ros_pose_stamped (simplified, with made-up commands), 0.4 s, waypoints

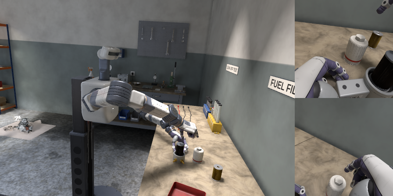R 635 -163 1046, 13 36 -92, 98 12 18, 44, tips 15 12 125, 15 97 126, 6 44 74, -10 40 66, -21 39 59. L 596 -80 900, 0 -76 -64, -100 0 0, 42, tips 15 -18 124, 24 -75 126, 6 -75 125, -10 -40 66, -22 -39 60. Base. Camera 515 -1205 1531, -13 96 -26, 99 15 7
right_pose: {position: {x: 0.6348, y: -0.1629, z: 1.0461}, orientation: {x: -0.639, y: -0.743, z: -0.184, w: 0.069}}
right_gripper: {position: 0.0436}
right_thumb: {thumb_x: 0.0149, thumb_y: 0.0118, thumb_z: 0.1249}
right_index: {index_x: 0.0149, index_y: 0.0969, index_z: 0.1261}
right_middle: {middle_x: 0.0064, middle_y: 0.0440, middle_z: 0.0739}
right_ring: {ring_x: -0.0099, ring_y: 0.0401, ring_z: 0.0656}
right_little: {little_x: -0.0214, little_y: 0.0394, little_z: 0.0593}
left_pose: {position: {x: 0.5957, y: -0.0797, z: 0.9001}, orientation: {x: 0.643, y: -0.639, z: 0.298, w: 0.298}}
left_gripper: {position: 0.0417}
left_thumb: {thumb_x: 0.0146, thumb_y: -0.0185, thumb_z: 0.1241}
left_index: {index_x: 0.0236, index_y: -0.0751, index_z: 0.1259}
left_middle: {middle_x: 0.0062, middle_y: -0.0752, middle_z: 0.1254}
left_ring: {ring_x: -0.0100, ring_y: -0.0399, ring_z: 0.0658}
left_little: {little_x: -0.0217, little_y: -0.0394, little_z: 0.0596}
base: {forward: 0.0000, left: 0.0000, turn_left: 0.000}

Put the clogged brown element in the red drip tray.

right_pose: {position: {x: 0.6004, y: -0.1757, z: 1.0473}, orientation: {x: -0.767, y: -0.565, z: -0.286, w: 0.103}}
right_gripper: {position: 0.0388}
right_thumb: {thumb_x: 0.0149, thumb_y: 0.0124, thumb_z: 0.1243}
right_index: {index_x: 0.0149, index_y: 0.0883, index_z: 0.1258}
right_middle: {middle_x: 0.0064, middle_y: 0.0440, middle_z: 0.0748}
right_ring: {ring_x: -0.0095, ring_y: 0.0400, ring_z: 0.0659}
right_little: {little_x: -0.0209, little_y: 0.0395, little_z: 0.0588}
left_pose: {position: {x: 0.5957, y: -0.0805, z: 0.9003}, orientation: {x: 0.643, y: -0.640, z: 0.298, w: 0.298}}
left_gripper: {position: 0.0414}
left_thumb: {thumb_x: 0.0146, thumb_y: -0.0179, thumb_z: 0.1242}
left_index: {index_x: 0.0235, index_y: -0.0758, index_z: 0.1258}
left_middle: {middle_x: 0.0062, middle_y: -0.0758, middle_z: 0.1254}
left_ring: {ring_x: -0.0101, ring_y: -0.0399, ring_z: 0.0658}
left_little: {little_x: -0.0215, little_y: -0.0395, little_z: 0.0597}
